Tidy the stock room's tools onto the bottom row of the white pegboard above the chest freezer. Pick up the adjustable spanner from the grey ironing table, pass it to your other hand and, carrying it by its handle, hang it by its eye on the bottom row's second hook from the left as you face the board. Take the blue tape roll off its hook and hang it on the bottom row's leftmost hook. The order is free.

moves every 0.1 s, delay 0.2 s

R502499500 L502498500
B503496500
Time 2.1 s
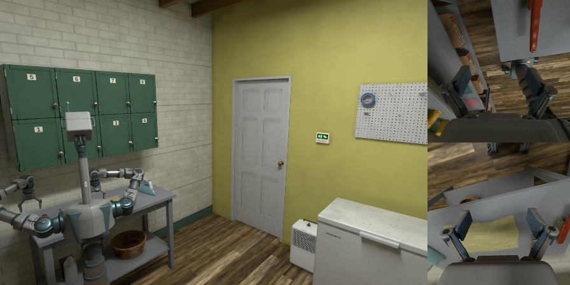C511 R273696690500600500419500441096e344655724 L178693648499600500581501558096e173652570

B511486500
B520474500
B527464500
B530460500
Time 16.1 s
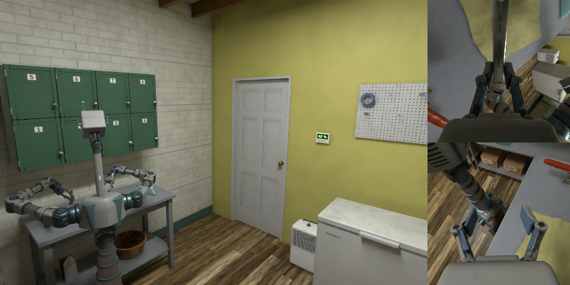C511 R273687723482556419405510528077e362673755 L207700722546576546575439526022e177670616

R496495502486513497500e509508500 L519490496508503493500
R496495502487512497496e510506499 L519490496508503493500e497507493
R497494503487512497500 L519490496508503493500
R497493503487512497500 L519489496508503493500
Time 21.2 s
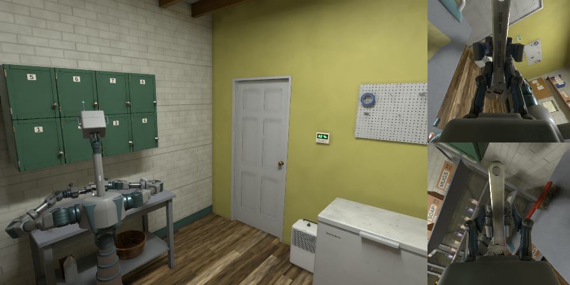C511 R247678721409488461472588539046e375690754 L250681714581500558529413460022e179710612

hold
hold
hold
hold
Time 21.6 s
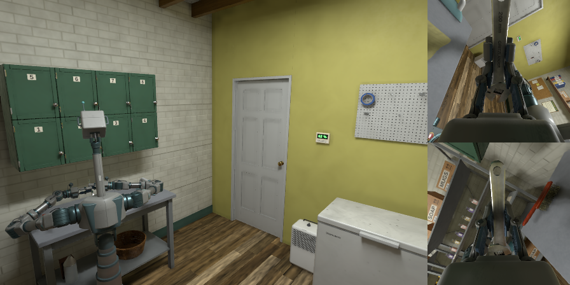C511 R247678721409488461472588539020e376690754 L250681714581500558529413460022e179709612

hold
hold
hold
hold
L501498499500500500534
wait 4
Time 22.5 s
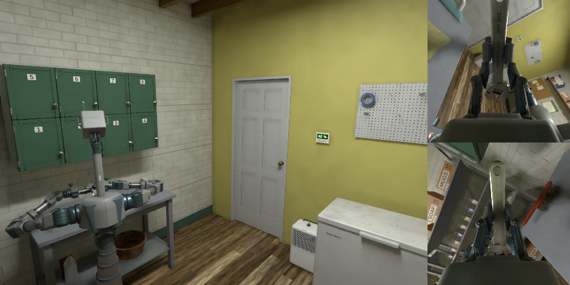C511 R247678721409488461472588539020e376691754 L250681714581500558529413460052e179709612

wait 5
R501498499
R505499500
R510500502
R518500506
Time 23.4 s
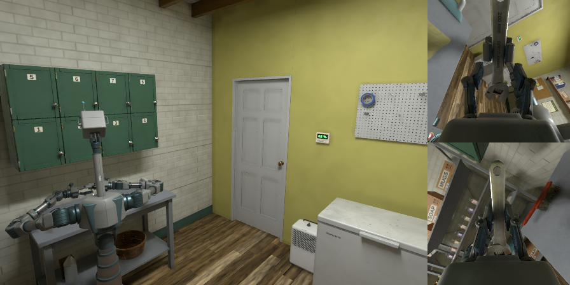C511 R247678721409488461472588539020e376690754 L250681714581500558529413460056e179709612

R524500510
R527499519501504501500
R525497528502508501500
R515493534503512500500 L501499499
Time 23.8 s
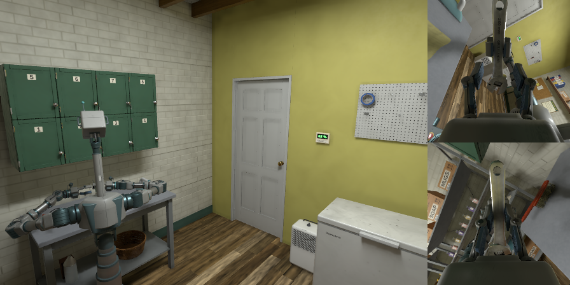C511 R255679726408488462472588540020e383690751 L250681714581500558529413460056e179709612

R504490536504515500500
R499489536504516501500
R499488536504517501500
R500489535504516501500
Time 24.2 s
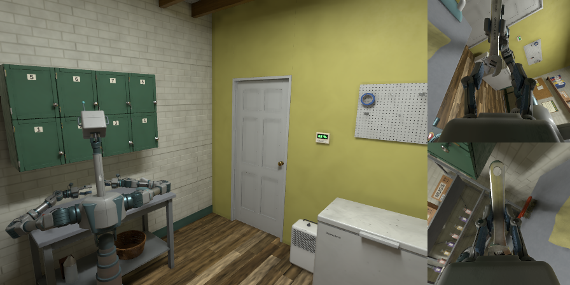C511 R260676743402489482481584550020e393689748 L250681714581500558529413460056e179709612

R500489533504515501500
R500490528503513501500
R500492522502511501500
R500494513502508500500
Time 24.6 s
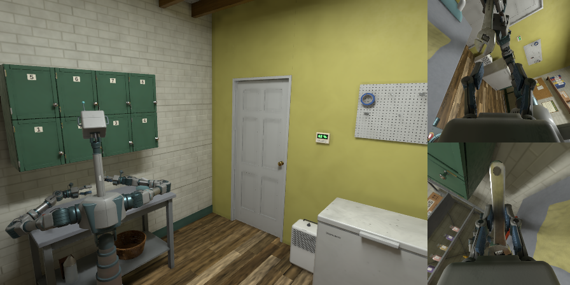C511 R260673757401488502491581557020e393688748 L250681714581500558529413460056e179709612

R500495507501504500500
R500497502500502500500
hold
hold
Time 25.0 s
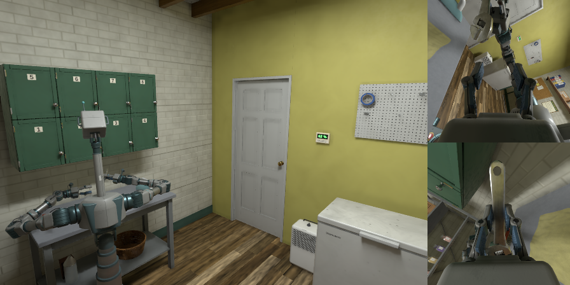C511 R259671763401488511497580560020e392688748 L250681714581500558529413460056e179709612

hold
hold
hold
L499498498
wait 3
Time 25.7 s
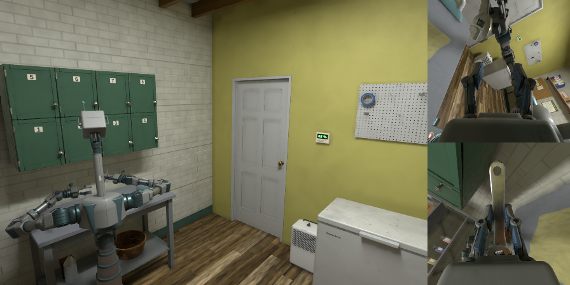C511 R259671763401488512497580560020e392688748 L249681714581500558529413460056e179709612

B499499500
B497497500
B493493501
R502497499 B489488501
B485484501
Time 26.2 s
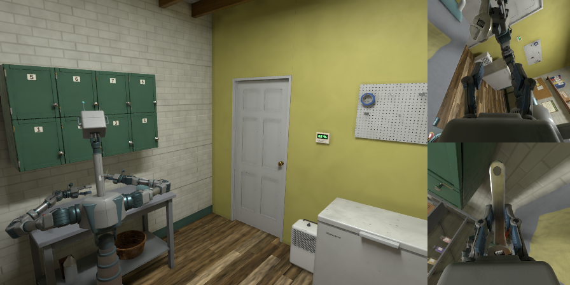C511 R260672763401488512497580560020e393688748 L250681714581500558529413460056e180709612

B481480502
B478477502
B475474502
B472471503
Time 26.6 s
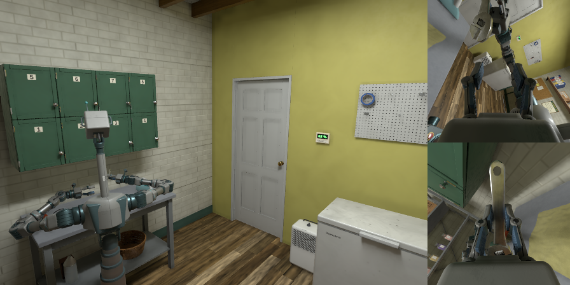C511 R270671761401488511497580560020e405688746 L260681712581500558529413460056e192709610

B468467503
B465464503
B463461504
B461459504
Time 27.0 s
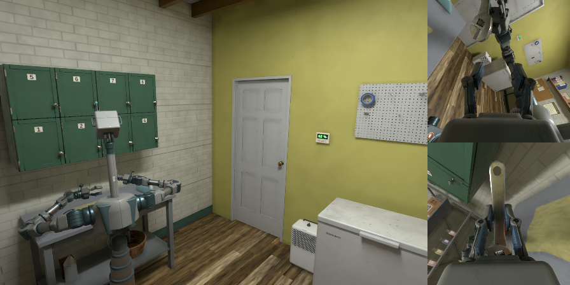C511 R284671758401488511497580560020e418688745 L275681709581500559529413460056e206709607

B458456504
B456454504
B455452504
B453451504
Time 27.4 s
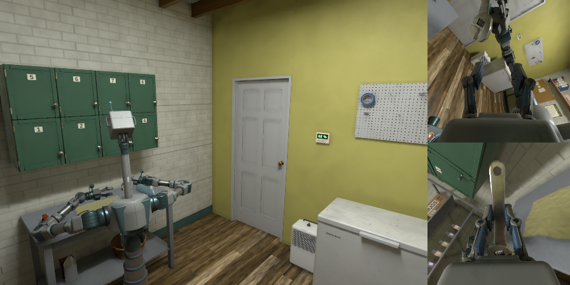C511 R308671755401488510496580560020e442688743 L299681706580500560530413461056e232709602

B452449505
B451448505
B450448505
L502499500 B449448505
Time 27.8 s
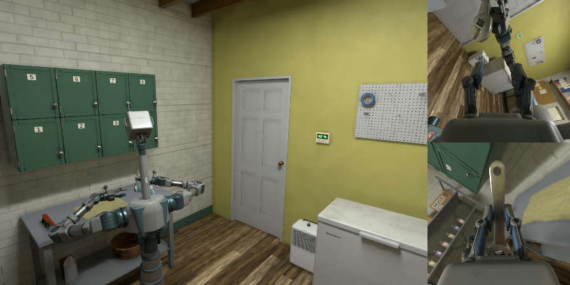C511 R336671751401488508495580560020e470688741 L328681701579500561530413461056e262709597

B449447504
B450447504
B451448505
B451449505
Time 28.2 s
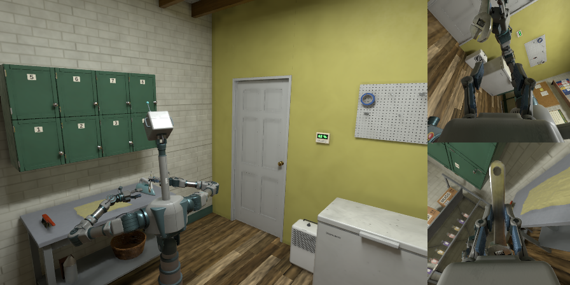C511 R370671746401488507494580560020e508688738 L363681697578500562531413461056e302710591

B452450504
B453451504
B455452505
B457454504
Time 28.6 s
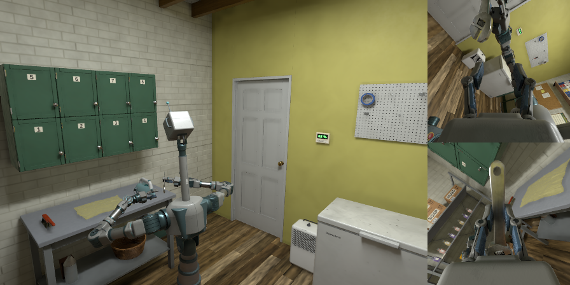C511 R396671743401488505493580559020e530688737 L389681694577500563531413462056e326710587

B459457504
B461459504
B463462503
B466465503
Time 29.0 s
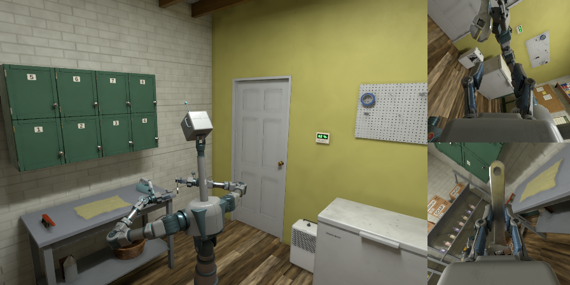C511 R426671741401488504492580559020e562688736 L420681691576500565532413463056e361710583

B469468503
B472470503
B475474502
B479478502
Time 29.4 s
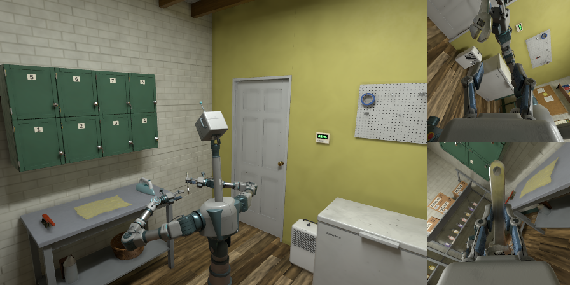C511 R443671739401488503492580559020e577688736 L438681689576500565532413463056e377710581

B482482502
B486485501
B489489501
B493493501
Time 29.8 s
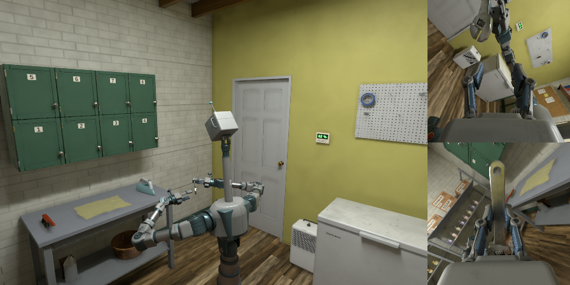C511 R458671737401488502491580559020e592688735 L453681688575500566533413463056e393710579

hold
B499498500
B496495500
B492491501
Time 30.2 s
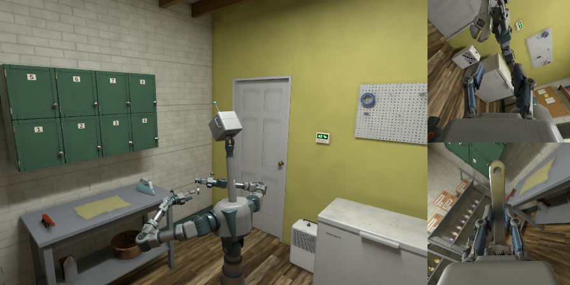C511 R461671737401488502491580559020e594688735 L456681688575500566533413463056e396710579

B488487501
B485483502
B481479502
B477475502
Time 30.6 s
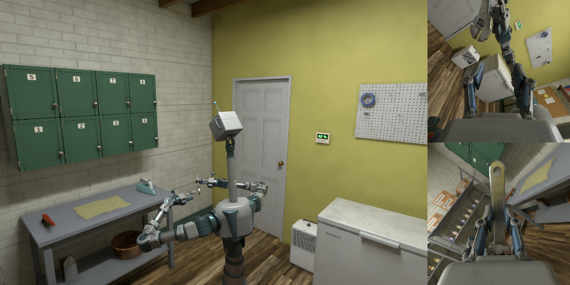C511 R466671736401488502492580559020e601688735 L461681686575500566532413463056e403709578

B474472503
B471469503
B468467503
B466463504
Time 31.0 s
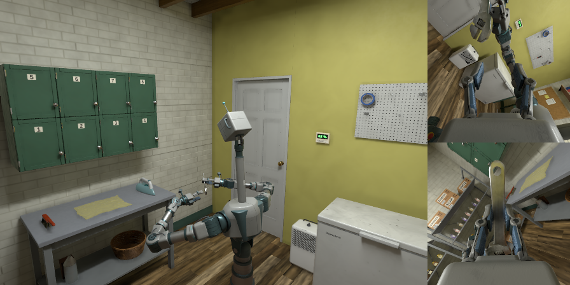C511 R481671736401488501491580559020e617688735 L476681686575500567533413463056e420709577

B464460504
B461458504
B458455504
B456453505
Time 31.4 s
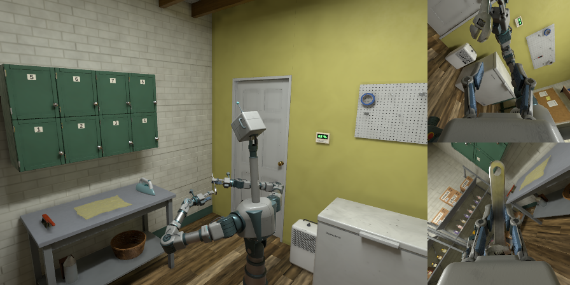C511 R499671735401488500490580559020e633688736 L495681685574500567533413463056e437709576

B455451505
B453449505
B452448505
B452448505
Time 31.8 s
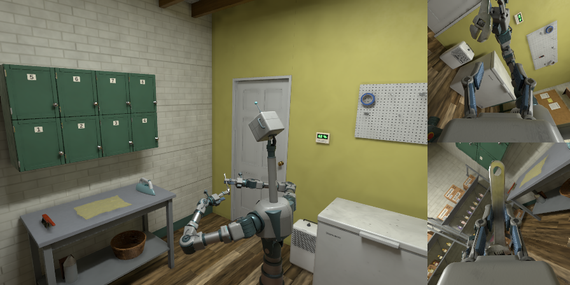C511 R525671734401488499490580559020e659688737 L522681684573500568534413464056e466709574

B451447505
B451447505
B450446505
B451446505
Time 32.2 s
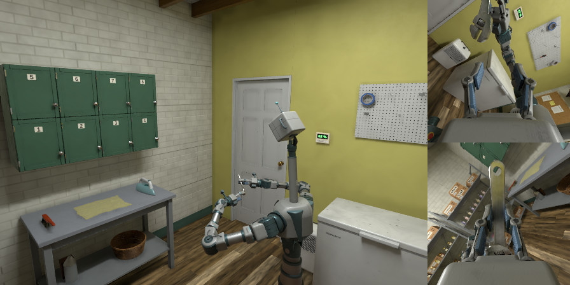C511 R559671733401488497488580559020e696688738 L556681683572500570534413465056e506710572

B451447505
B452448505
B453449505
B455451505
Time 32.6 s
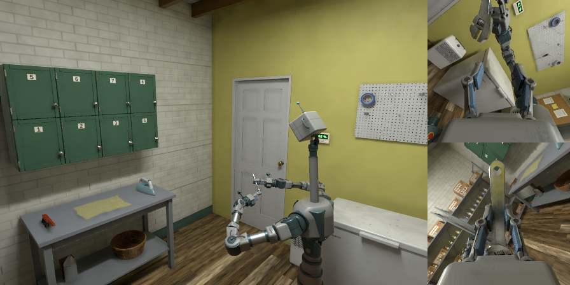C511 R586671733401488496488580559020e719688740 L584681683571500571535413465056e531710571

B456452504
B457454504
B459456504
B462458504
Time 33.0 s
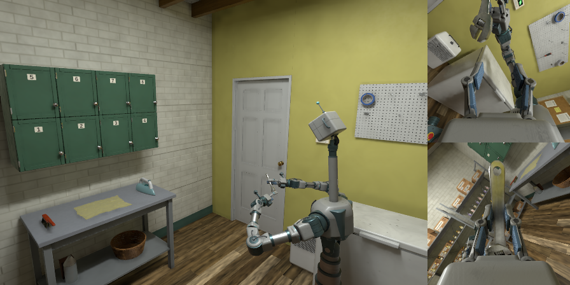C511 R614671734401488494487580558020e747688742 L613681684570500572535413466056e561710571

R500498498 B465461504
B467464504
B469467503
B473471503
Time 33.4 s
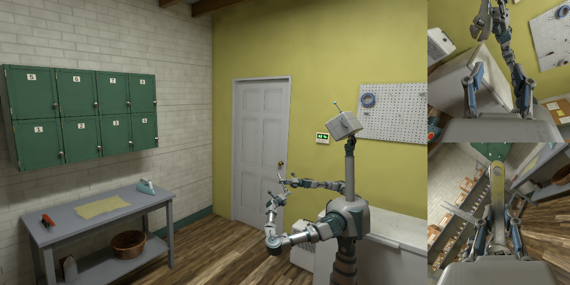C511 R638671734401488493486580558020e771688744 L637681685569500572536413466056e587710571

B476474503
B480478502
B483482501
B486485501
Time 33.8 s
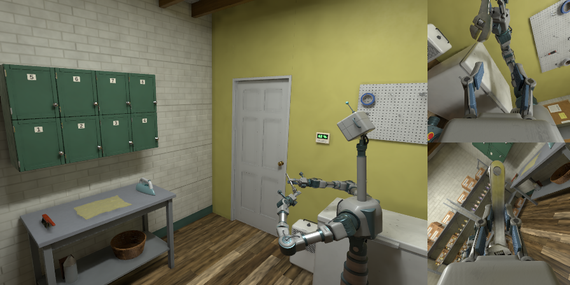C511 R657671735401488492485580558020e790688747 L656681685568500573536413467056e609710571

B489489501
B493493501
hold
hold
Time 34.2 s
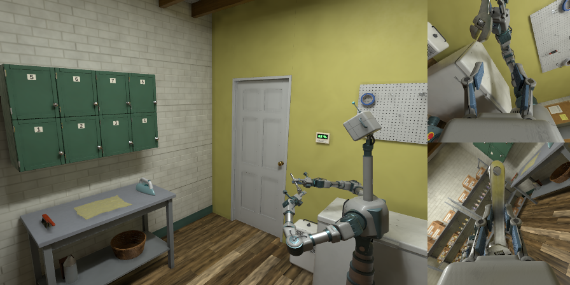C511 R664671735401488492485580558020e797688747 L664681685568500573536413467056e616710570

hold
hold
hold
hold
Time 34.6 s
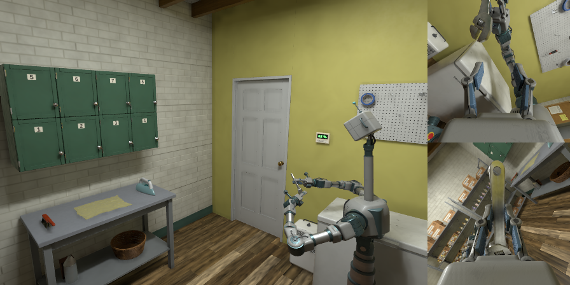C511 R664671735401488492485580558020e797688747 L664681685568500573536413467056e616710570

hold
hold
hold
hold
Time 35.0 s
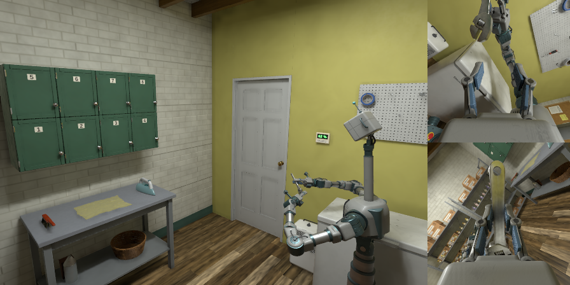C511 R664671735401488492485580558020e797688747 L664681685568500573536413467056e616710571

R501496498 L501497498
R501492498e498495500 L501493498e503503504
R501487498e498490499 L501488498e506503506
R501482498e498485499 L501484498e506498506
R501480498e498482499 L501481498e506493506
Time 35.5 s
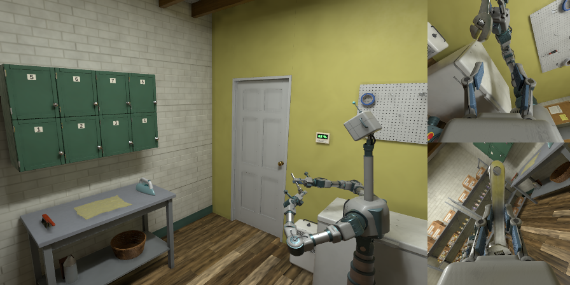C511 R664669735401488492485580558020e798685747 L664679685568500573536413467056e617710572

R501477499e498479499 L501477499e506490506
R501473499e498476499 L500474499e505487507
R500475498e498477499 L500475499e505487506
R500477498e497478499 L501477499e505486505
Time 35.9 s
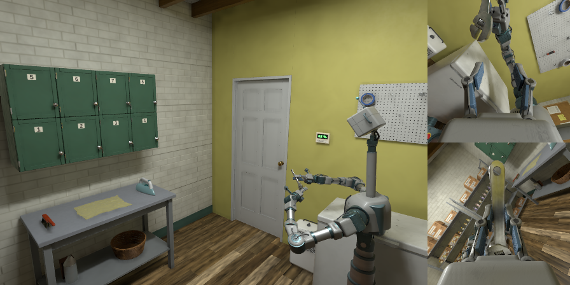C511 R665662735401488491485580558020e798679746 L665672685568500573536413467056e619707573

R500476499e498478499 L501477498e505485504
R500477499e498478499 L501477498e505485504
R500477498e498479499 L500478499e504484504
R500478498e498480499 L500479499e504484504
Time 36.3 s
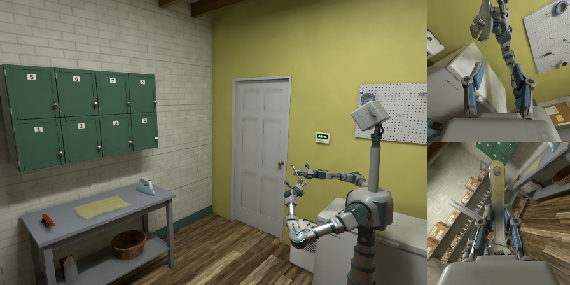C511 R665652735401488492485580558020e798668746 L665662685568500573536413467056e621700575

R500477498e498479499 L500478498e504484504
R501477498e498480499 L500478498e504484503
R501477498e498480500 L501478499e503483504
R500478499e498480500 L501479499e503484504
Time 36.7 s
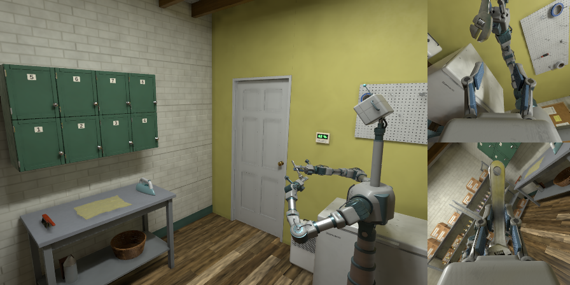C511 R664642735401488492485580558020e798659745 L665652685568500574536413467056e622692575

R500480499e497481500 L500480498e503485503
R500480498e498482500 L500480498e503485503
R500480498e498482500 L501480498e503485504
R501478499e498480500 L501479499e503485505
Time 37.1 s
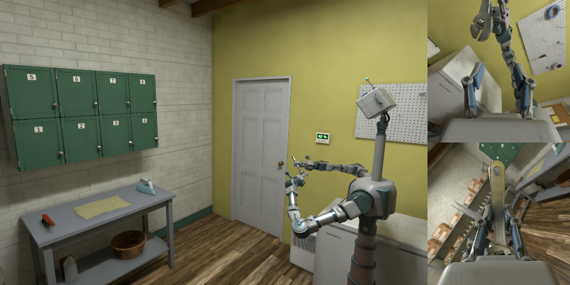C511 R664633735401488491485580558020e798650745 L665644685568500574536413467056e624685576

R501479499e498481500 L500479499e503485504
R500478499e498480500 L500479498e503484504
R500479498e497481500 L500480498e503484503
R500478498e498480500 L501479498e503483504
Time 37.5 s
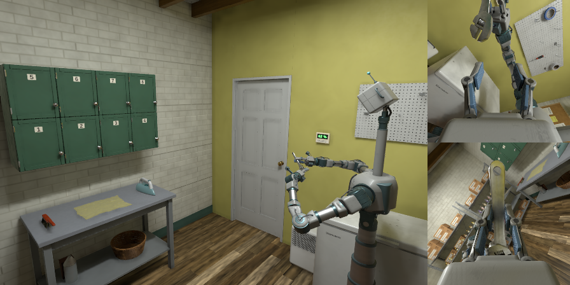C511 R664624735401488492485580558020e798639745 L665634685568500574536413467056e625676577

R501477498e498479500 L501477498e503482505
R501477498e498479500 L501477499e503483505
R501478498e498480500 L500478499e503483504
R500477498e497479500 L500477498e503483504
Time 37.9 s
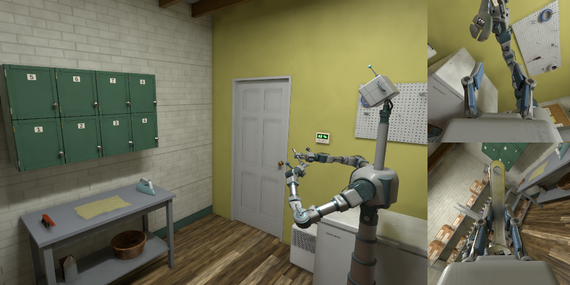C511 R664616735401488492485580558020e798632744 L665626685568500574537413467056e626671578

R500476498e497478501 L500477498e503483505
R500477498e497480500 L501478498e503484505
R501481498e498483500 L501482498e504486504
R501485498e498487500 L501486498e505489503
